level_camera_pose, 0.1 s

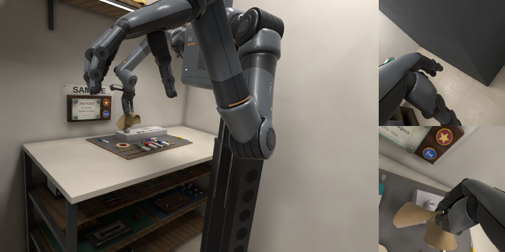R -336 218 1252, 17 99 2, -38 5 92, 0, tips 18 43 121, 24 57 124, 6 54 124, -13 51 121. L -82 18 346, -1 100 0, 89 1 45, 96, tips 17 13 122, 29 -106 123, 6 -107 125, -18 -107 121. Base. Camera 402, 2 20 98, 99 -11 0
R416555563517599502462505592000t500500500i500500500m500500500r500500500 L480504337499600500589501545096t500500500i500500500m500500500r500500500 B500500500

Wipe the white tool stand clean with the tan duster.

R418553579516599500477504597000t501512495i499491497m500497499r500501500 L480504336
